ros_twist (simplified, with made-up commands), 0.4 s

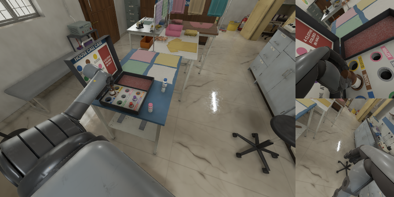R 377 -261 369, -1 -1 -100, 100 -1 -1, 96, tips 17 -13 122, 29 106 123, 6 107 125, -18 107 121. L 434 598 108, 0 0 -100, -84 -54 0, 19, tips 16 -30 123, 25 -66 125, 6 -65 124, -14 -43 56. Base. Head 35 49. Camera 114 45 637, 54 38 -75, 58 -82 0

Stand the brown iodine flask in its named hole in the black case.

right_twist: {linear: {x: 0.000, y: 0.000, z: 0.000}, angular: {x: 0.00, y: 0.00, z: 0.00}}
right_gripper: {position: 0.096}
right_thumb: {thumb_x: 0.000, thumb_y: 0.000, thumb_z: 0.000}
right_index: {index_x: 0.000, index_y: 0.000, index_z: 0.000}
right_middle: {middle_x: 0.000, middle_y: 0.000, middle_z: 0.000}
right_ring: {ring_x: 0.000, ring_y: 0.000, ring_z: 0.000}
left_twist: {linear: {x: -0.001, y: -0.001, z: -0.044}, angular: {x: 0.00, y: 0.00, z: 0.00}}
left_gripper: {position: 0.005}
left_thumb: {thumb_x: 0.000, thumb_y: 0.000, thumb_z: 0.000}
left_index: {index_x: 0.000, index_y: 0.000, index_z: 0.000}
left_middle: {middle_x: 0.000, middle_y: 0.000, middle_z: 0.000}
left_ring: {ring_x: 0.000, ring_y: 0.000, ring_z: 0.000}
cmd_vel: {linear: {x: 0.000, y: 0.000}, angular: {z: 0.000}}
head: {pan: 0.00, tilt: 0.00}
